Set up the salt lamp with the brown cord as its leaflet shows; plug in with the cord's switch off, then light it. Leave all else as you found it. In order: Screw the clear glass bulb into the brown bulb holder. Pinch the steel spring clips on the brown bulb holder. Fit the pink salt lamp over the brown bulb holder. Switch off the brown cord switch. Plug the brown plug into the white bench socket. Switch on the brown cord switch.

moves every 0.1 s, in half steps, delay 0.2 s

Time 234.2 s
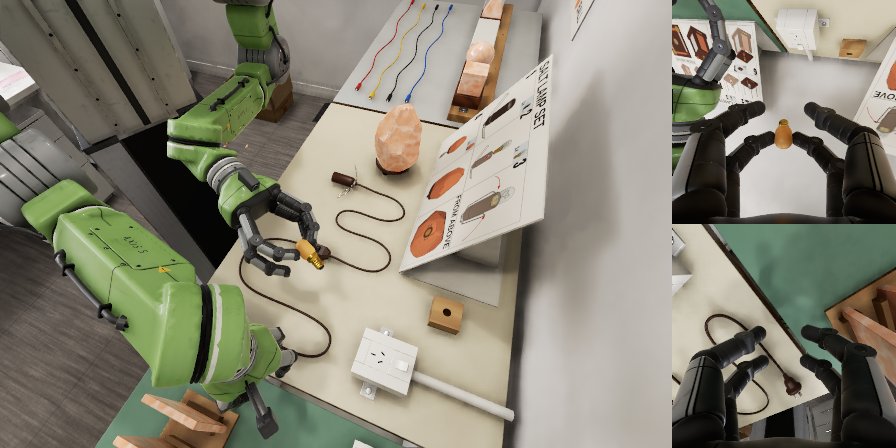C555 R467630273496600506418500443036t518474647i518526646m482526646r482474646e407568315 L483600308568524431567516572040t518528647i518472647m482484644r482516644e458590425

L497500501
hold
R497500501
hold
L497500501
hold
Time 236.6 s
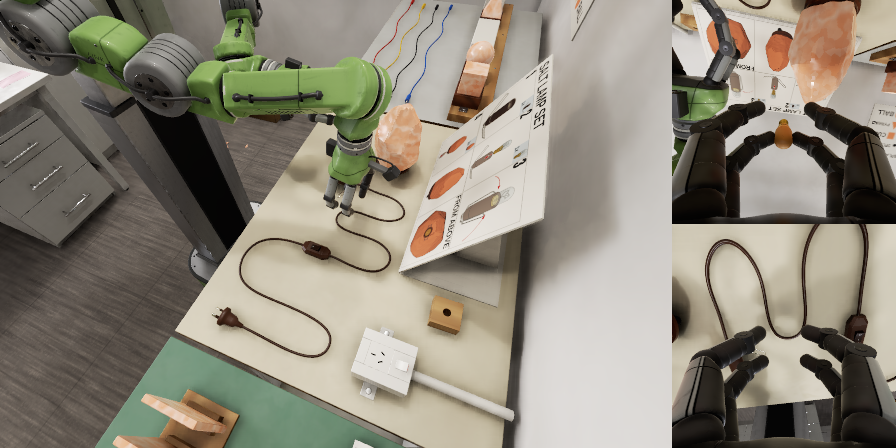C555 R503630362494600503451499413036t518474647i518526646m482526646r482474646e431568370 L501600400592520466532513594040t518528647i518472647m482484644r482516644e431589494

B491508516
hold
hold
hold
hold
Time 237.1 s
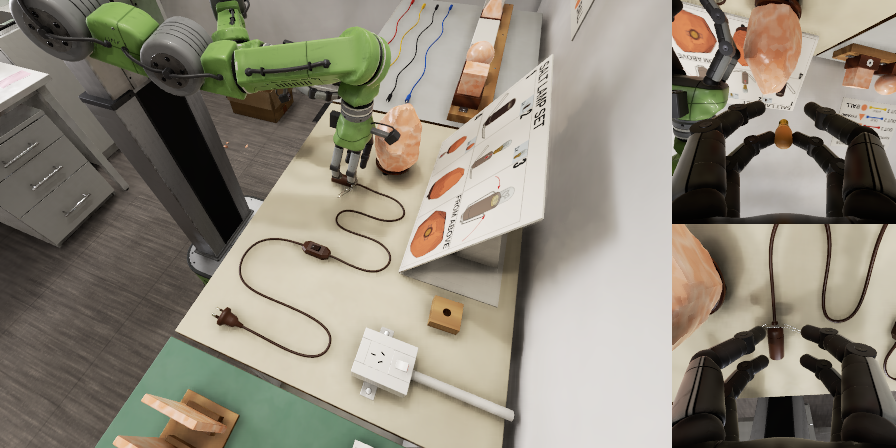C555 R505630378494600502458500409036t518474647i518526646m482526646r482474646e432568384 L499600416594520473524513596040t518528647i518472647m482484644r482516644e421590507

hold
hold
hold
hold
hold
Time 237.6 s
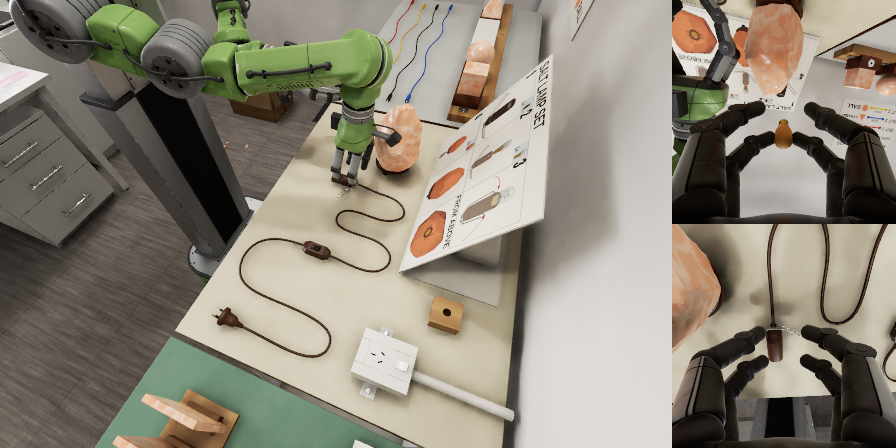C555 R505630378494600503458500409036t518474647i518526646m482526646r482474646e432568384 L499600416594520473524513596040t518528647i518472647m482484644r482516644e421589507

R501514504
R502528513
R503536518
R503534516501502498500
R501532511
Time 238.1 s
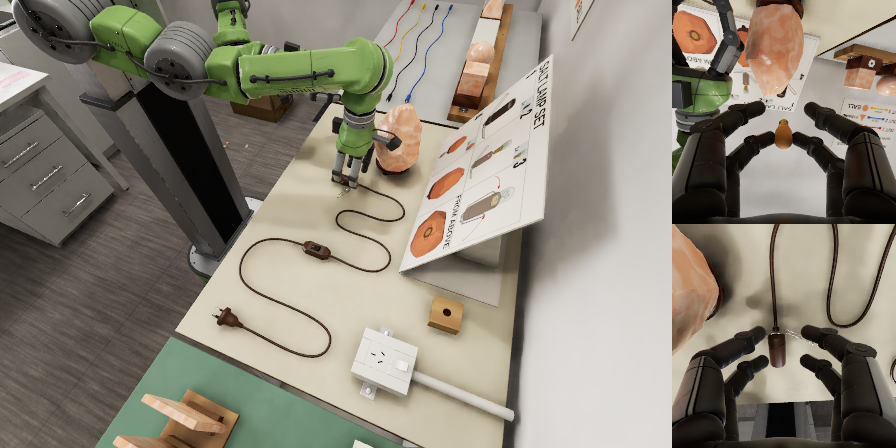C555 R506635379493600503458500409036t518474647i518526646m482526646r482474646e433569384 L500600415594521473524513596040t518528647i518472647m482484644r482516644e421590507

R501528504
R498526499500500500500
R498522499
R498512499
hold
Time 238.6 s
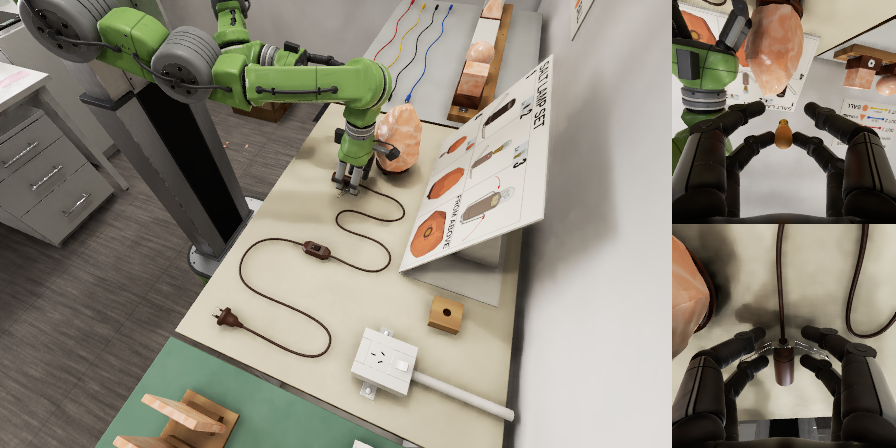C555 R506643381493600503457500410036t518474647i518526646m482526646r482474646e434571385 L500600416594521473524513596040t518528647i518472647m482484644r482516644e421589507

hold
hold
Rt500503500i500498500m500498500r500502500
Rt500505500i500495500m500495500r500505500
hold
Rt500505500i500496500m500496500r500505500
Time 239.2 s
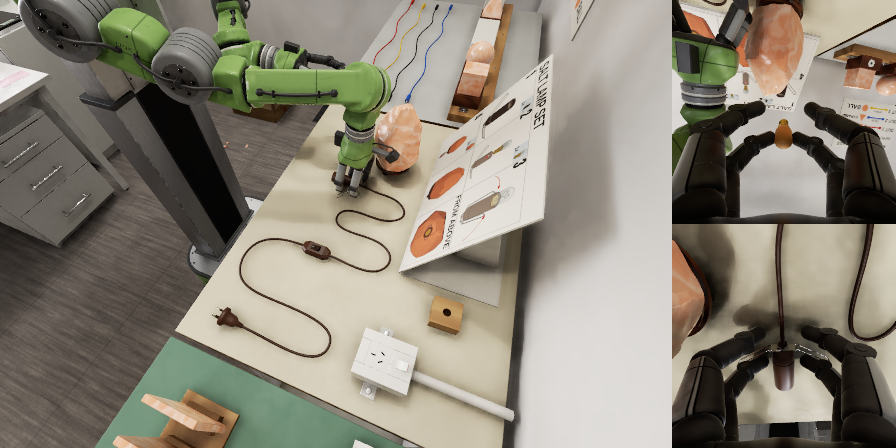C555 R506644381494600503457500410035t518475646i518526646m482526646r482474646e434572385 L500600416594520473524513596040t518528647i518472647m482484644r482516644e421589507

Rt500505500i500496500m500496500r500504500
Rt500505500i500496500m500496500r500504500
Rt500505500i500496500m500495500r500505500
Rt500505500i500496500m500501500r500499500
Rt500505500i500496500m500501500r500499500
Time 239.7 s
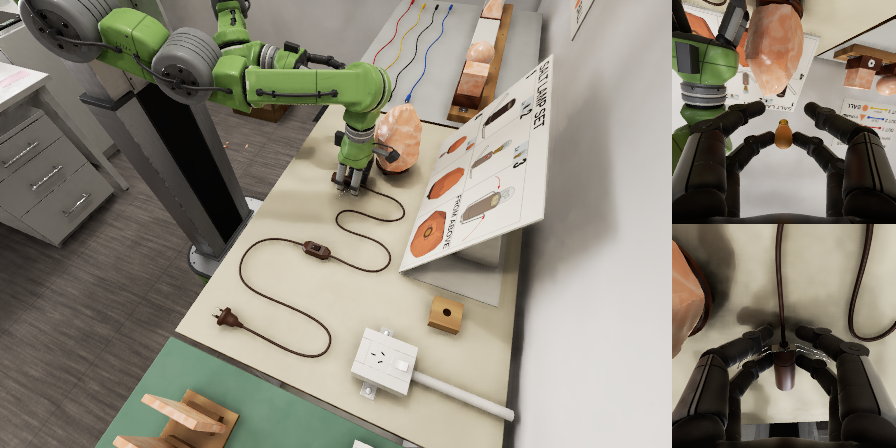C555 R506644381494600503457500410020t518483646i518519646m482520647r482480647e434572385 L500600416594520473524513596040t518528647i518472647m482484644r482516644e421589507

Rt500505500i500496500
Rt500505500i500495500
Rt500505500i500495500
Rt500505500i500495500
Rt500505500i500495500
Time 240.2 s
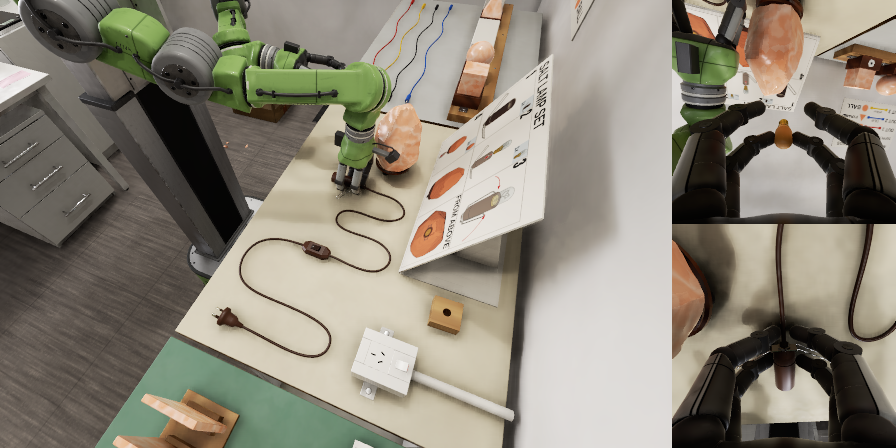C555 R506644381494600503457500410007t518491647i518513646m482521647r482479647e434572385 L500600416594521473524513596040t518528647i518472647m482484644r482516644e421589507

Rt500506500i500494500
Rt500507499i500493499
Rt500508497i500490496m500491498r500509498
Rt500519489i500474486m500475490r500525490
Rt500528482i500461475m500463481r500537481
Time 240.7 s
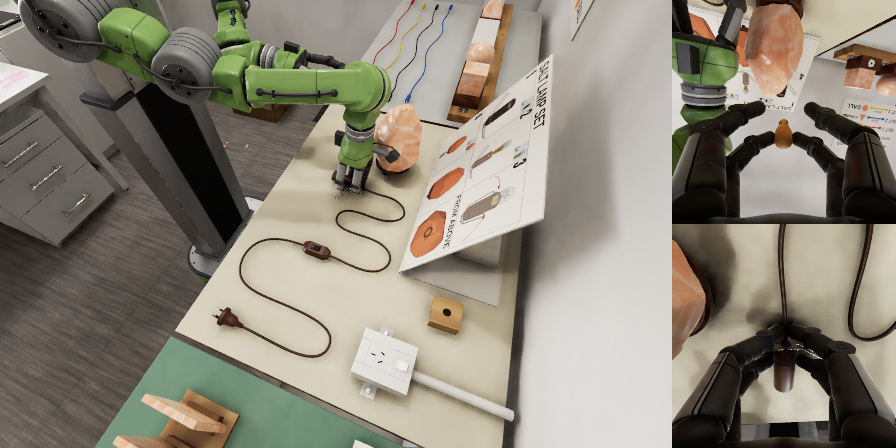C555 R506644381494600503457500410002t518494649i518511648m482521647r482479647e434572385 L500600416594520473524513596040t518528647i518472647m482484644r482516644e421589507

Rt500531480i500457471m500460477r500539477
Rt500530480i500458471
hold
hold
R497490501 L485502489500504500500
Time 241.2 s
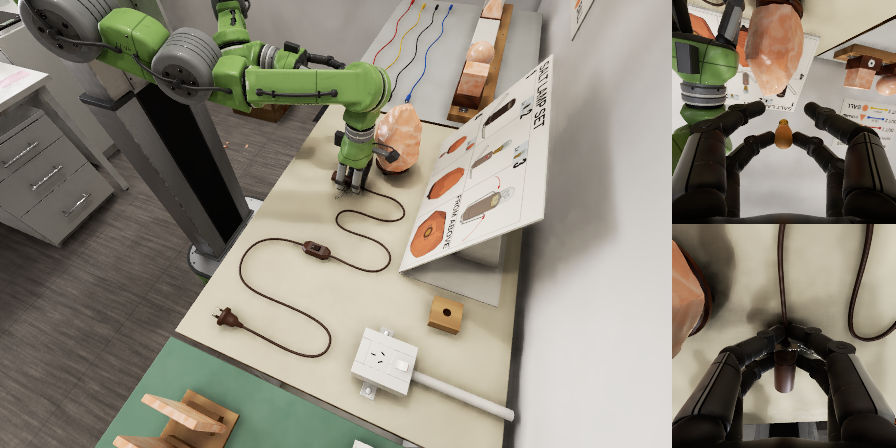C555 R506644381494600503457500410000t518495648i518511648m482519646r482483646e434572385 L500600416594520473524513596040t518528647i518472647m482484644r482516644e421589507

R498480499 L470506477498510499500
R498472499 L463508471497512501500
R498472499 L464508469497512501500
R497470495502502501500 L464506467497514501500
R497468491501504503500 L464508469499514502500
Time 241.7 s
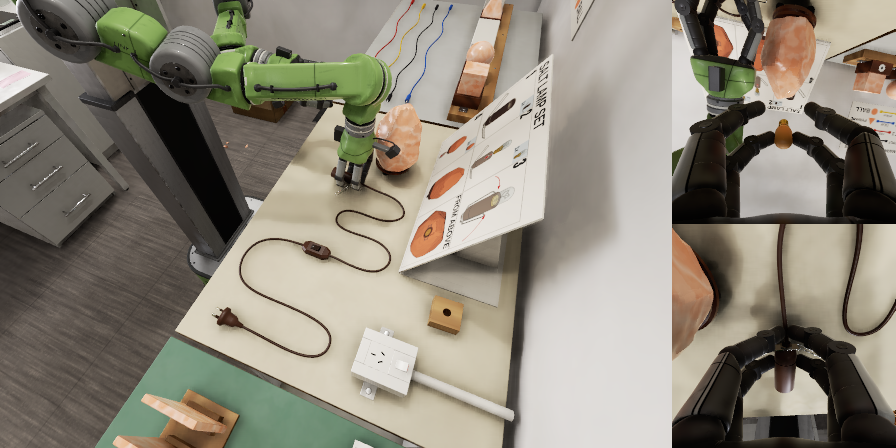C555 R506640381494600503457500410000t518495648i518511648m482519646r482483646e433571385 L494601411592521467530514594040t518528647i518472647m482484644r482516644e423589507

R499464485501504503500 L464508469499514502500
R498464480503506505500 L464508469497512501500
R497462476503508505500 L464508469498512499500
R496462473503508505500 L464508469498514499500
R496462473503508505500 L464510469497514501500
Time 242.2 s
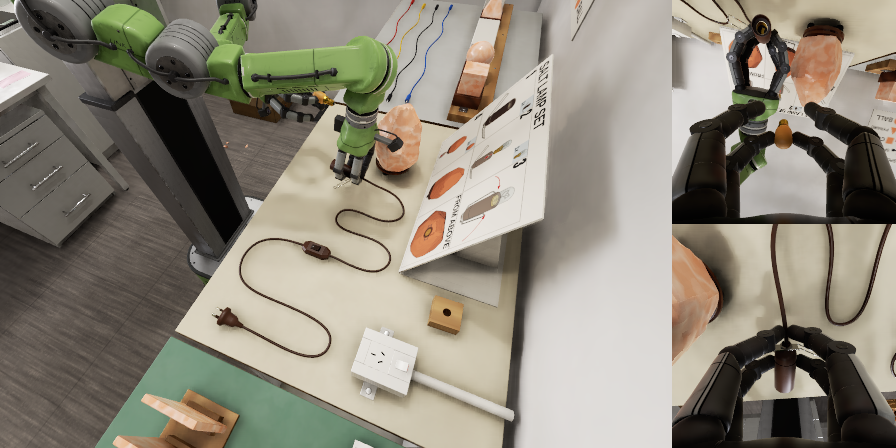C555 R506631378492600505453501412000t518495647i518511647m482519646r482483646e434568384 L484604402588521456541516590040t518528647i518472647m482484644r482516644e427590506

R496462473503510505500 L464508469499514502500
R495462475503508505500 L466508468499514502500
R495462475504508506500 L471510467497512501500
R498462474504508506500 L480512464497512501500
R498464474503508505500 L494512460497510501500
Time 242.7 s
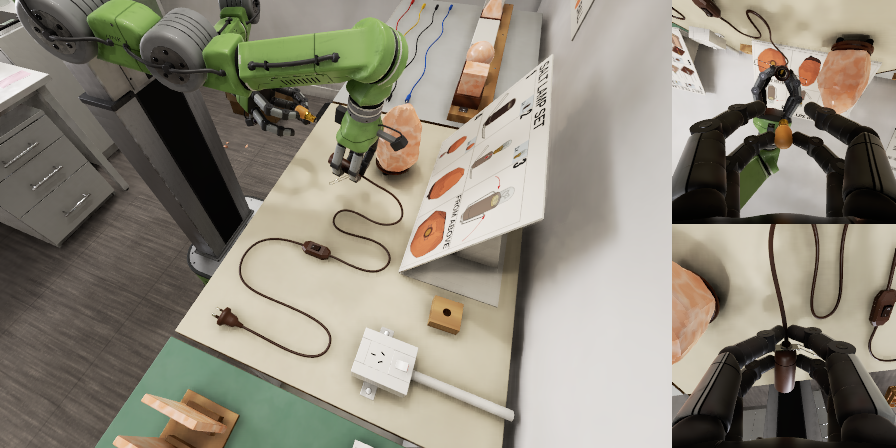C555 R505621371488599509446501416000t518495647i518511647m482519646r482483646e437562380 L476606393581521446551518584040t518528647i518472647m482484644r482516644e429591504

R495466477501508504500t500526483i500460473 L512512462500506500500
R496470480501508504500 L525510468500504500500
R497478484503506505500 L528508473
R499482491 L526506479
R497490497 L516502489
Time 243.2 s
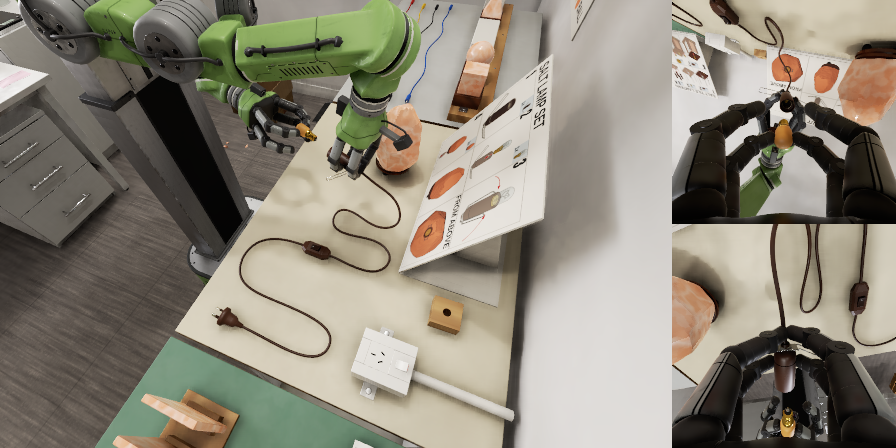C555 R505613364485598512440501420000t518499646i518509647m482518646r482483646e439556376 L478610383578520441556519581040t518528647i518472647m482484644r482516644e428593498

L505500497
hold
hold
hold
L508504496502504501500
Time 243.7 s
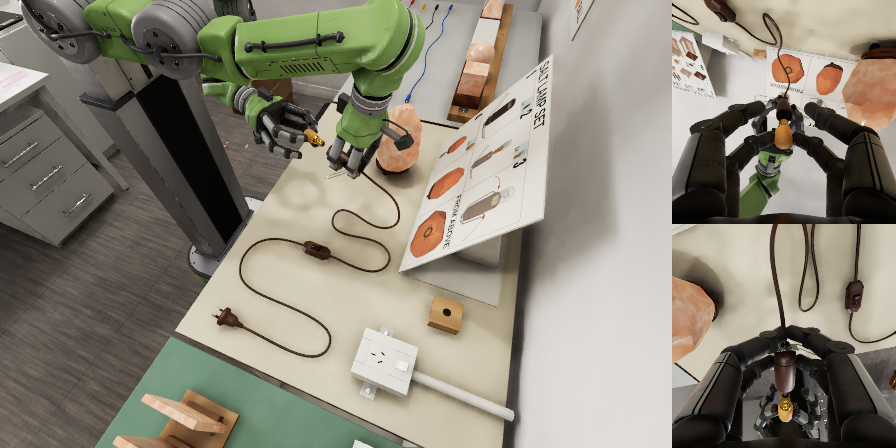C555 R505611363484598513439500420000t518499646i518509647m482518646r482483646e440554375 L481610380578521441556519580040t518528647i518472647m482484644r482516644e427593494

L517508493503508503500
L518508491501506503500
L514504490
L512502489
L509502490
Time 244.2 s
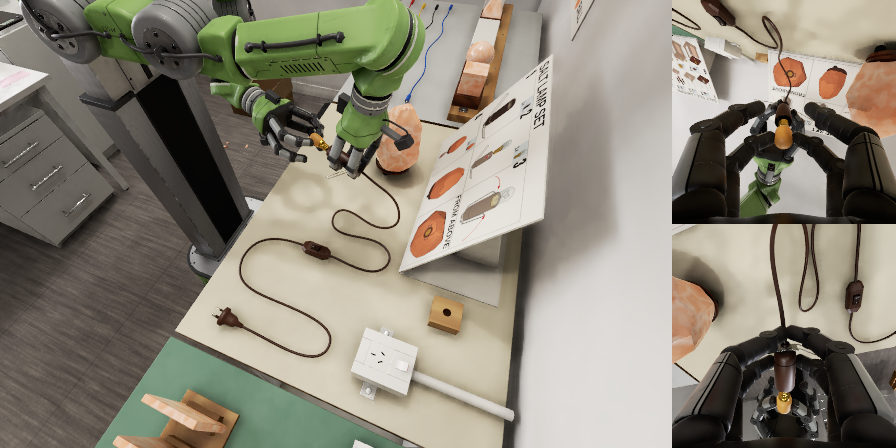C555 R505611363484598513439500420000t518499646i518509647m482518646r482483646e440554375 L484612379575522438559519578040t518528647i518472647m482484644r482516644e426593494

L506502494
L506502496503502499500
L506502500517506487500
L504500506535510471500
L505498510555516453500
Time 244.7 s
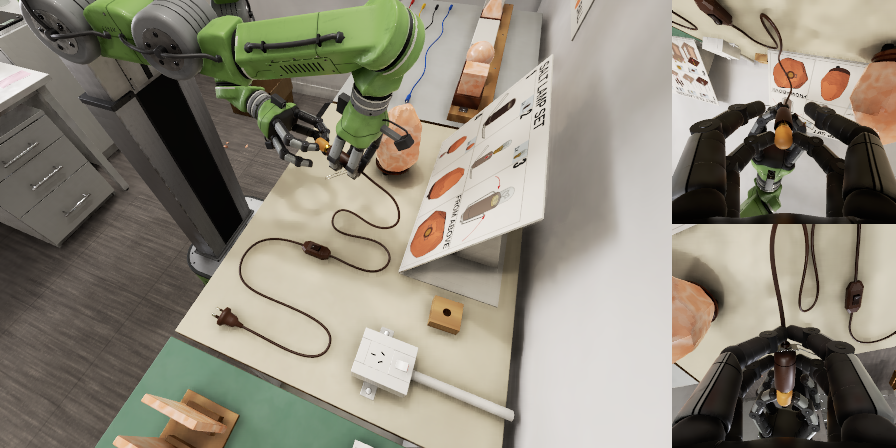C555 R505611363484598513439500420000t518499646i518509647m482518646r482483646e440554375 L487613376575523438560516578040t518528647i518472647m482484644r482516644e426594491

L508496513571522439500
L508492513578524435500
L509490511579524433500
R500498500 L508486509579524431500
L506484506579524431500
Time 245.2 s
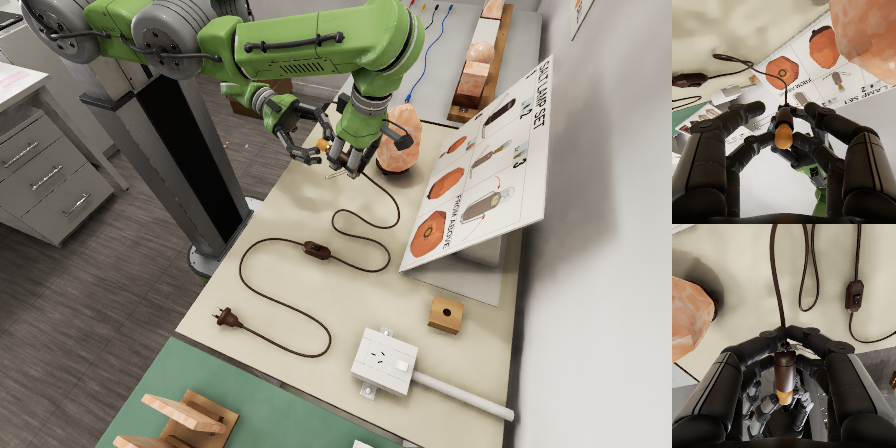C555 R505611364484598513439500420000t518499646i518509647m482518646r482483646e440554375 L490612379575523438562443554040t518528647i518472647m482484644r482516644e425593493

L505482504581524432500
L501482503581524434500
L498482499579524433500
L497482497579524431500
L496484494579524431500
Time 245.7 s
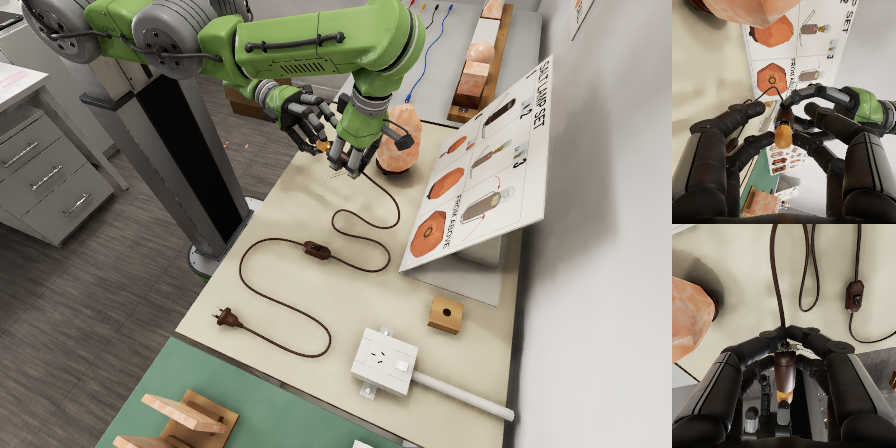C555 R505611363484598513439500420000t518499646i518509647m482518646r482483646e440554375 L492608380575523438515403482040t518528647i518472647m482484644r482516644e424592493

L492486491581524434500
L491486489581524434500
L489490488581524434500
L487492487579524433500e505498491
L487494489579524433500e503500490
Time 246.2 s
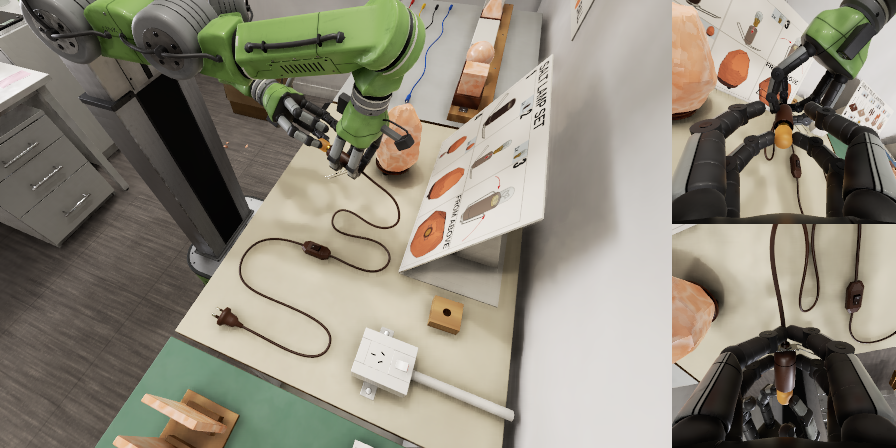C555 R505611363484598513440500420000t518499646i518509647m482518646r482483646e440554375 L491604377575523438454451426040t518528647i518472647m482484644r482516644e425590491

L485498489581526434500e503498490
L485502489581526434500
L485506489581524434500
L486510491581524434500
L487512494581524434500
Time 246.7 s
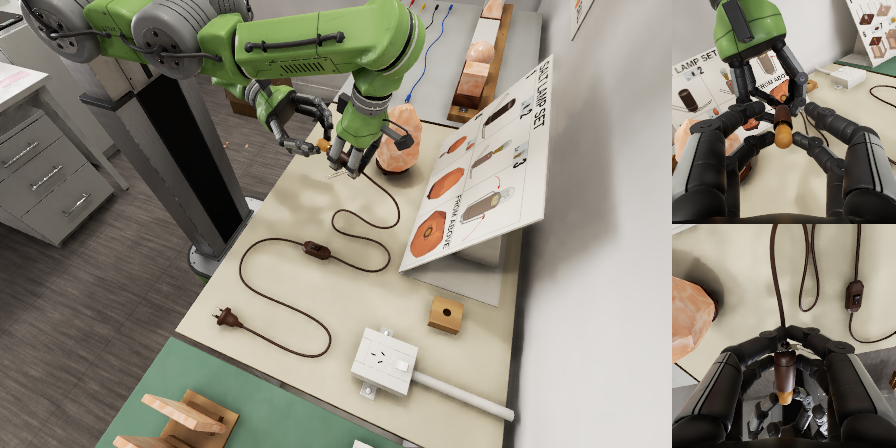C555 R505611363484598513439500420000t518499646i518509647m482518646r482483646e440554375 L488604374575522438435544438040t518528647i518472647m482484644r482516644e426589488

L489514496579526433500
L489514501581526434500
L492516504581524434500
L494518504581524434500
L496516507578524435500
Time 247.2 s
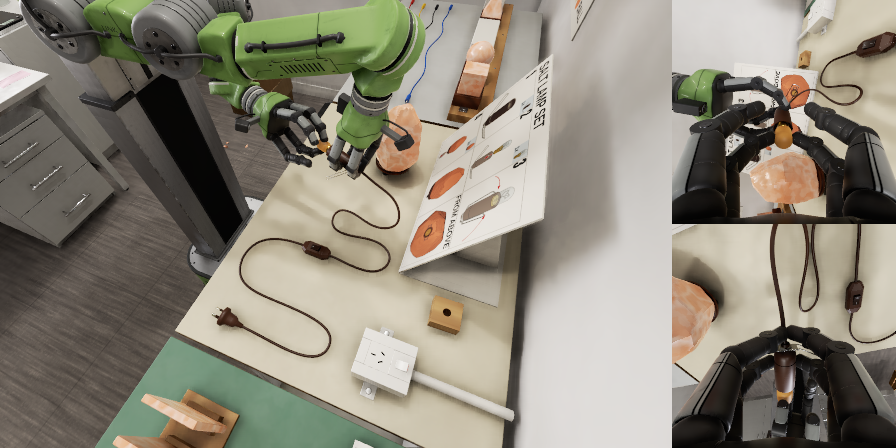C555 R505611363484598513439500420000t518499646i518509647m482518646r482483646e440554375 L486608372575523438476597507040t518528647i518472647m482484644r482516644e427587487

L498512508564520447500
L500508506544514462500
L498504506524506478500
hold
hold
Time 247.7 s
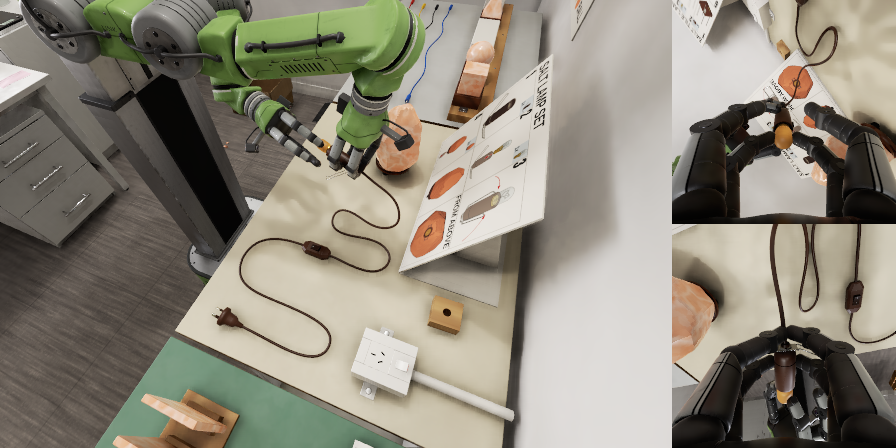C555 R505611363484598513440500420000t518499646i518509647m482518646r482483646e440554375 L486611373575522437526577558040t518528647i518472647m482484644r482516644e427585487

L497498501500500500500
hold
hold
Lm500493500r500508500
Lm500493498r500508499
Lr500507498
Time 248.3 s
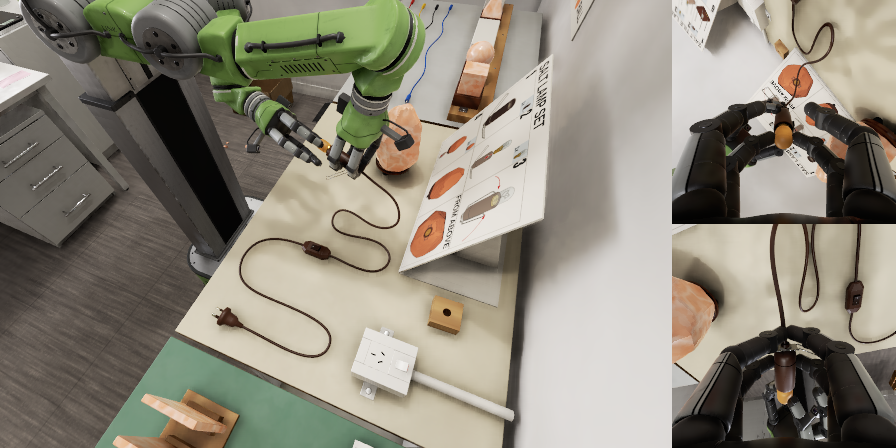C555 R505611363484598513440500420000t518499646i518509647m482518646r482483646e440554375 L486611373575522438527575560040t518528647i518472647m482484644r482516644e427584487

R497498501 Lm500490500r500510500
Lm500489503r500509502
Lm500493503r500506503
Lm500496502
Lm500499501
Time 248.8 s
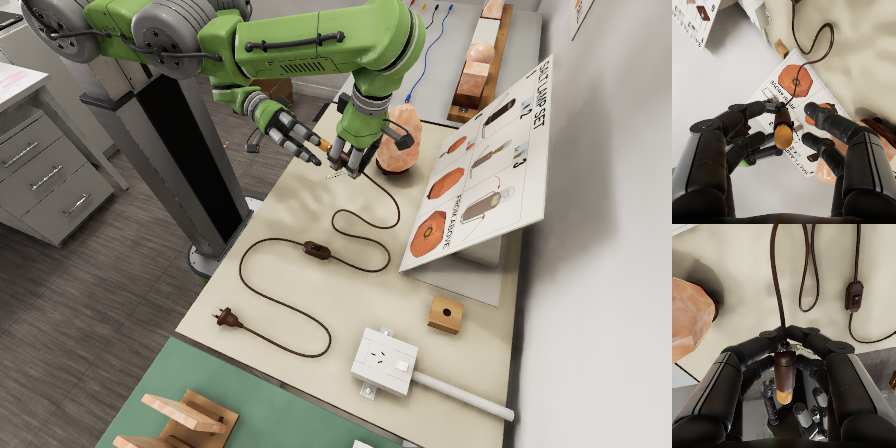C555 R505611363484598513439500420000t518499646i518509647m482518646r482483646e440554375 L486611373575522438527576560040t518528647i518472647m482470645r482530645e427584487

Lm500500501r500500501
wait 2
L499496497482494515500
L499492496462488534500
L500486494440482550500
L502482494423478563500
L503480497414474571500
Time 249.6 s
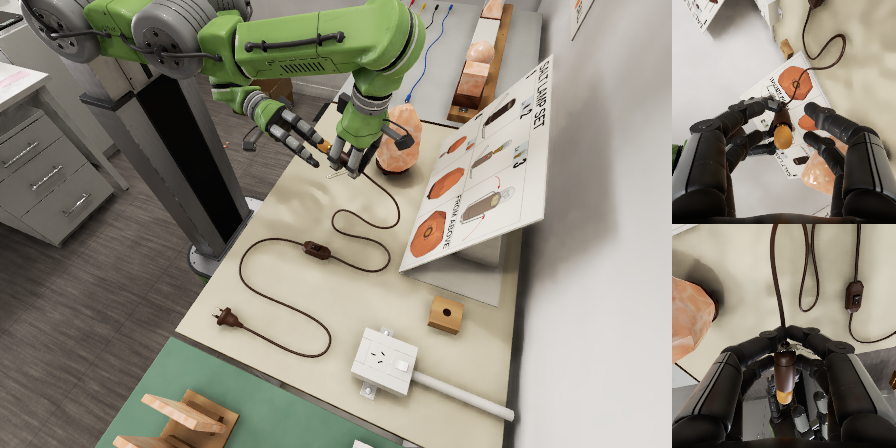C555 R505611363484598513439500420000t518499646i518509647m482518646r482483646e440554375 L486610372575523438510589545040t518528647i518472647m482469646r482531647e427585487

L504482501413474573500
L505484504414474571500
L506484506416474571500
L508486509416474571500
L509490511414474571500
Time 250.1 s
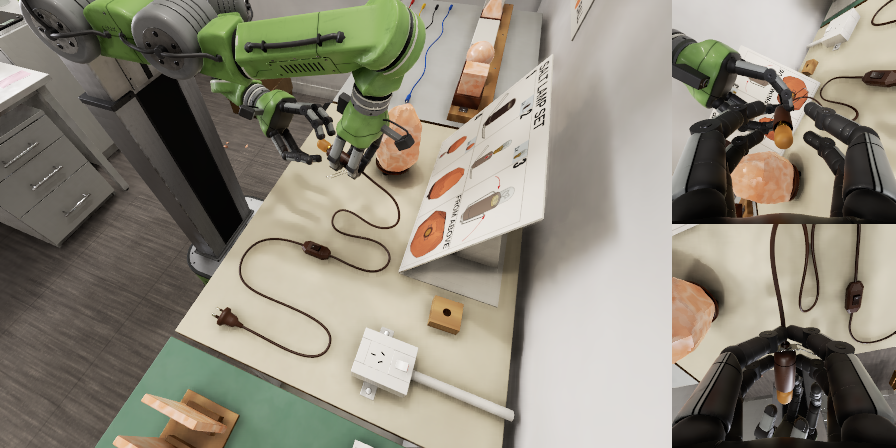C555 R505611363484598513439500420000t518499646i518509647m482518646r482483646e440554375 L488606372575522438449579466040t518528647i518472647m482469646r482531647e427587487

L510494514414474571500
L510496514413474573500
L508500513413474573500
L508504515414474571500
L506508515414474571500
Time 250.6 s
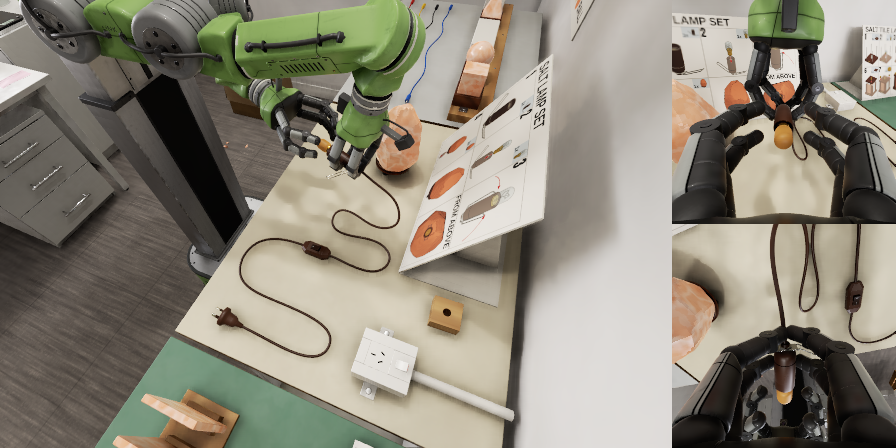C555 R505611363484598513439500420000t518499646i518509647m482518646r482483646e440554375 L491604375575523438439487422040t518528647i518472647m482469646r482531647e426589489

L504510512414474571500
L503512511414474571500
L501514509413474573500
L498514506413474573500
L495516503415474573500
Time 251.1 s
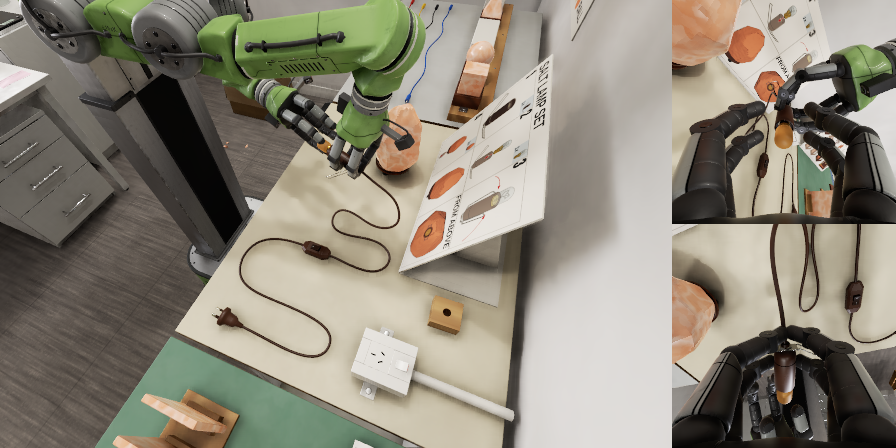C555 R505611363484598513439500420000t518499646i518509647m482518646r482483646e440554375 L492607378575522438493409459040t518528647i518472647m482469646r482531647e425591492

L491516501415474573500
L490514497413474573500
L489512494414474571500
L488510492414474571500
L486508491413474573500
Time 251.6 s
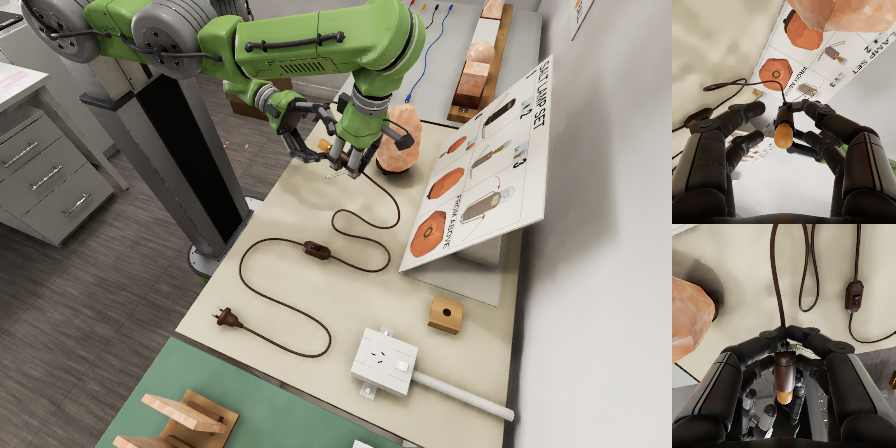C555 R505611363484598513439500420000t518499646i518509647m482518646r482483646e440554375 L491611378575522438555426540040t518528647i518472647m482469646r482531647e425592492

L487504489416476569500
L490502491433480558500
L492500493450486543500
L494498498474492523500
L497498501491498508500
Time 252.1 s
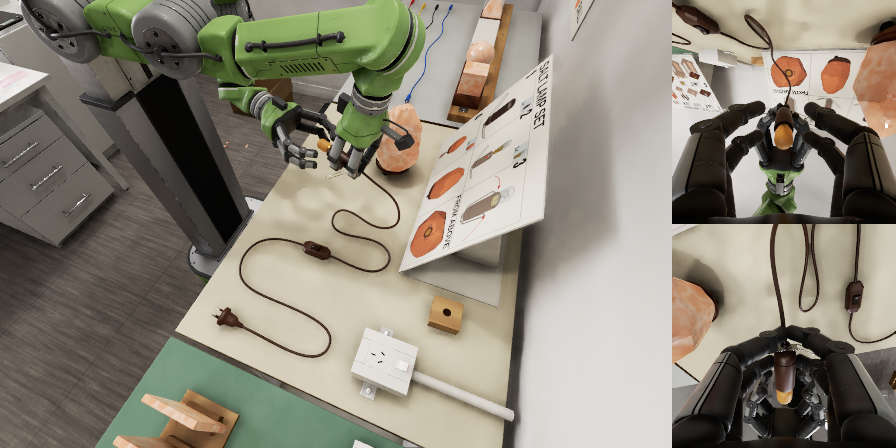C555 R505611363484598513439500420000t518499646i518509647m482518646r482483646e440554375 L489613376575522438562509578040t518528647i518472647m482469646r482531647e426593490

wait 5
L497498501
hold
hold
Lm500510500r500492500
Lm500511499r500490500
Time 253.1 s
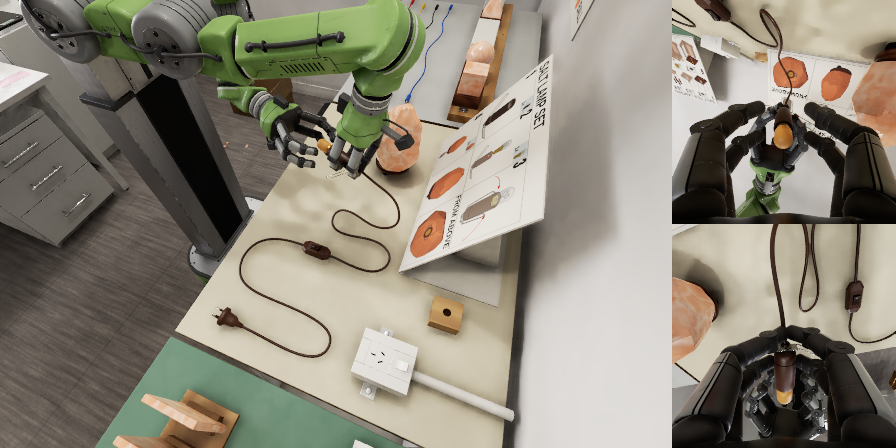C555 R505611363484598513439500420000t518499646i518509647m482518646r482483646e440554375 L488613375575522438559519578040t518528647i518472647m482469646r482531647e426594490

Lm500515496r500485496
Lm500515495r500485495
Lm500514495r500485495
Lm500514494r500486494
Lm500514494r500486494
